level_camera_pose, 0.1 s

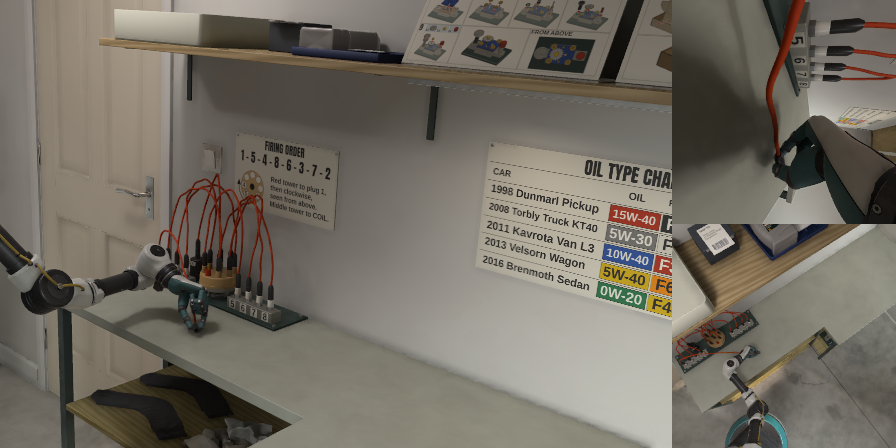R -323 771 1842, 21 66 -73, 96 0 28, 4, tips 15 33 125, 16 60 127, 7 44 64, -10 41 57, -21 40 52. Base. Camera 1595, 2 25 97, 100 -6 0
R419693711521566427596500528004t500500500i500500500m500500500r500500500l500500500 B500500500

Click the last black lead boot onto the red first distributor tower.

R419692711521566428596499527000t501514496i502486495m500501499r499502500l500501500
